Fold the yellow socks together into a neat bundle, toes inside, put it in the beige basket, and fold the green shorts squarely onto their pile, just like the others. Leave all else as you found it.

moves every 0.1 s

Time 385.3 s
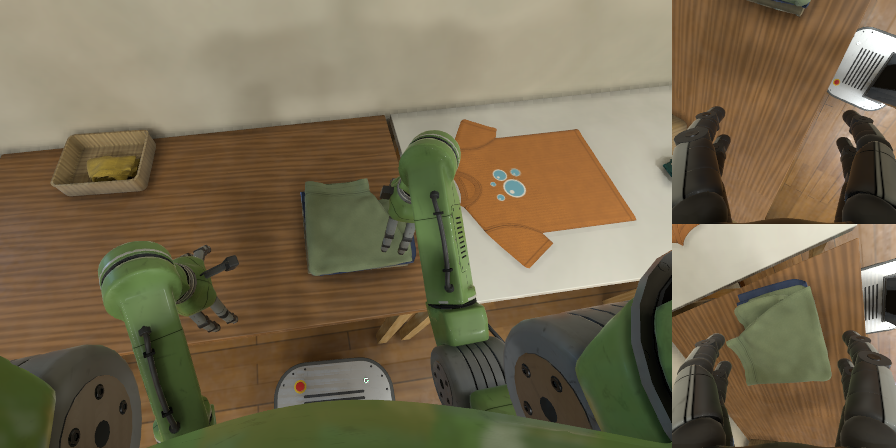C562 R533659338499598519484518403126t518426646i518574647m482574647r482426647e546624255 L438657297496597526542525413126t518574646i518426646m482426646r482574646e454637217 E495562

hold
hold
R504499497500501500500
R511498493501502500500
R520496488501504500500
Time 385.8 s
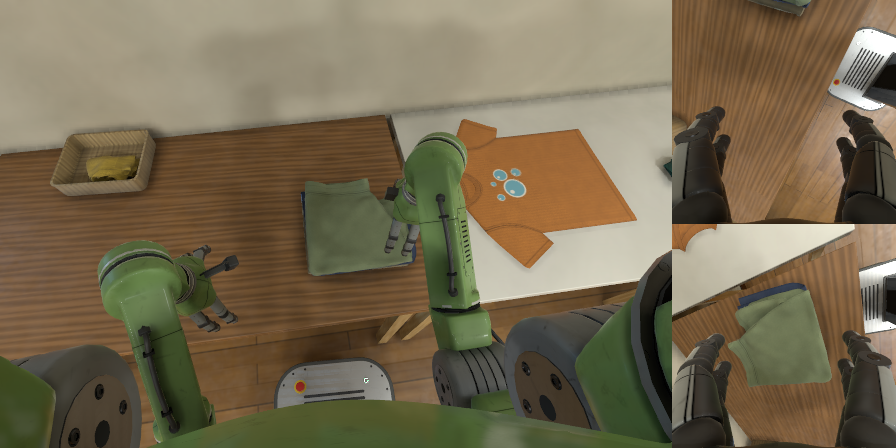C562 R535659336499598519482519403126t518426646i518574647m482574647r482426647e547624253 L438657296496597526542525413126t518574646i518426646m482426646r482574646e455637216 E495562

R527494484501505500500
R531493482502506500500
R532493482502506500500
R500500499500500500500
hold
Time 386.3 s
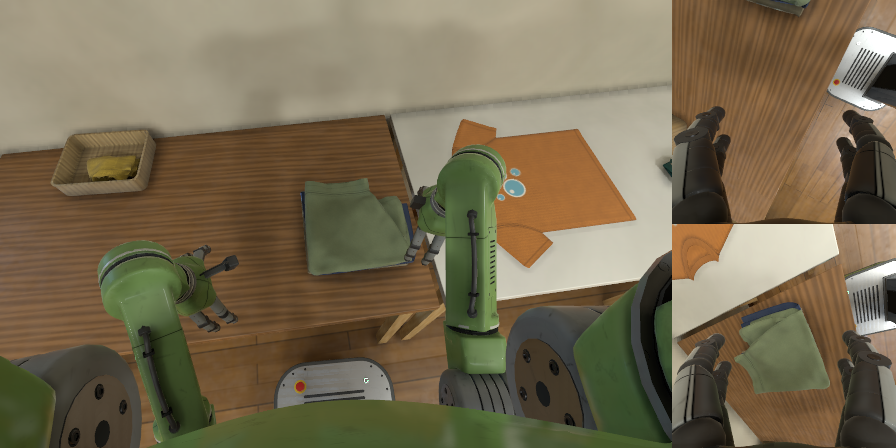C562 R544657332499598521476520405126t518426646i518574647m482574647r482426647e547624246 L438657297496597526542525413126t518574646i518426646m482426646r482574646e454637217 E495562

hold
hold
R500499500
hold
hold
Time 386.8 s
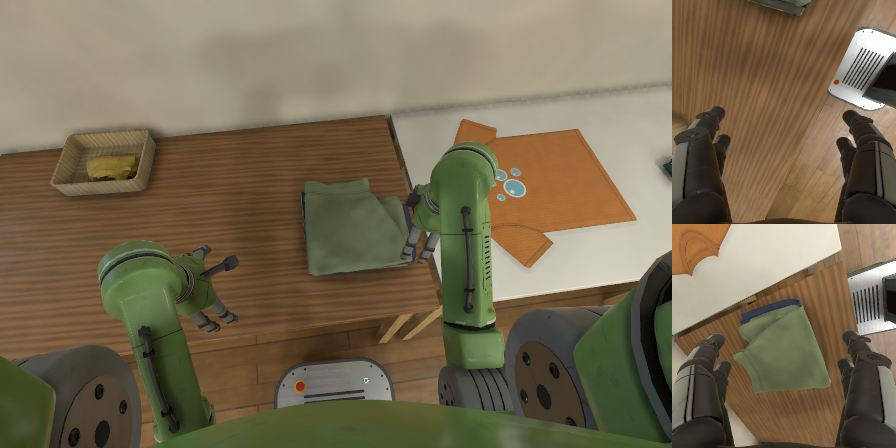C562 R544657332499598521476520405126t518426646i518574647m482574647r482426647e548624247 L438657297496597526542525413126t518574646i518426646m482426646r482574646e454637217 E495562

hold
hold
hold
hold
hold
hold
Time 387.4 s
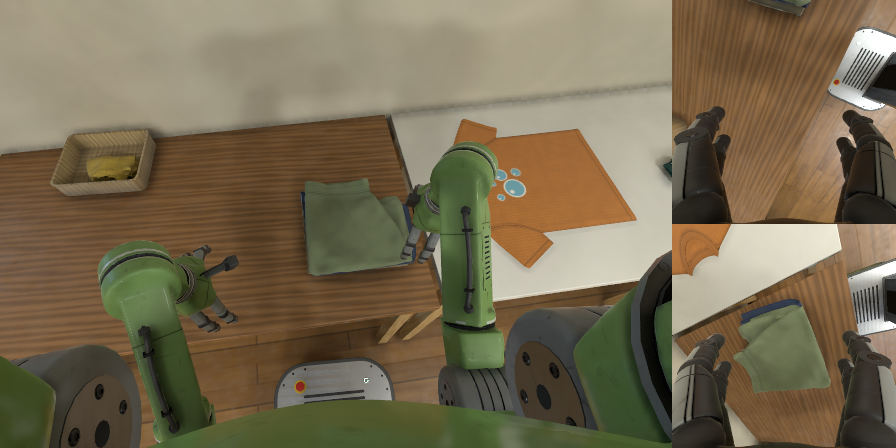C562 R544657332499598521476520405126t518426646i518574647m482574647r482426647e548624247 L438657297496597526542525413126t518574646i518426646m482426646r482574646e454637217 E495562

hold
hold
hold
hold
hold
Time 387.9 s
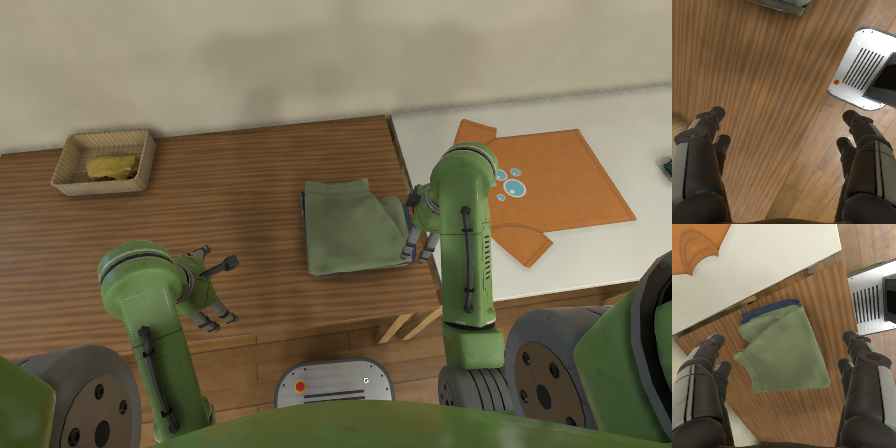C562 R544657332499598521476520405126t518426646i518574647m482574647r482426647e548624247 L438657297496597526542525413126t518574646i518426646m482426646r482574646e454637217 E495562

done
